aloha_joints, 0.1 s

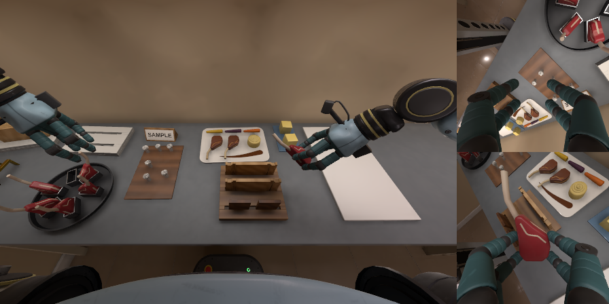R joints 107 87 -95 129 118 -72 80, 373 -205 202, 9 53 -84, 80 -55 -26, 41, tips 19 -29 131, 19 29 131, -19 29 131, -19 -23 131. L joints 8 122 -5 108 -42 84 53, 370 365 243, -5 -29 -95, 73 64 -24, 42, tips 19 29 131, 19 -29 131, -19 -28 131, -19 29 131. Torso joints 718. Base. Head 0 52. Camera 127 0 532, 62 0 -78, 0 -100 0
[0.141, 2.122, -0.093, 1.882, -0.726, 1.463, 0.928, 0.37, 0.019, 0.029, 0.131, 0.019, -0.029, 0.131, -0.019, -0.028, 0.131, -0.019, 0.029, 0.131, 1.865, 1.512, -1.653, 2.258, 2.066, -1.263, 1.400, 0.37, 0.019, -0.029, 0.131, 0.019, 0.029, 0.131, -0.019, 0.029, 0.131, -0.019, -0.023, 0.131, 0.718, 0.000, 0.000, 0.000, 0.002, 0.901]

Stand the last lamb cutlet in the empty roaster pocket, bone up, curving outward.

[0.005, 2.047, 0.185, 1.938, -0.694, 1.476, 0.577, 0.37, 0.019, 0.029, 0.131, 0.019, -0.029, 0.131, -0.019, -0.028, 0.131, -0.019, 0.029, 0.131, 1.818, 1.402, -1.637, 2.265, 2.108, -1.056, 1.260, 0.23, 0.019, -0.022, 0.130, 0.019, 0.016, 0.128, -0.019, 0.017, 0.128, -0.019, -0.011, 0.127, 0.718, 0.000, 0.000, 0.000, 0.005, 0.902]
